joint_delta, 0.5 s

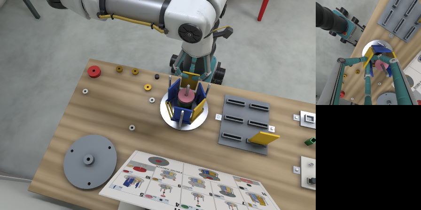R joints 98 23 -85 110 -85 95 -99, 399 28 140, 0 0 -100, 99 11 0, 10, tips 0 -9 199, 11 5 200, -12 5 200. Torso joints 289. Camera 782 75 738, -37 -17 -91, -35 94 -3

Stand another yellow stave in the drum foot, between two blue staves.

R513469481494474509513490t500511497i496491498m503492498
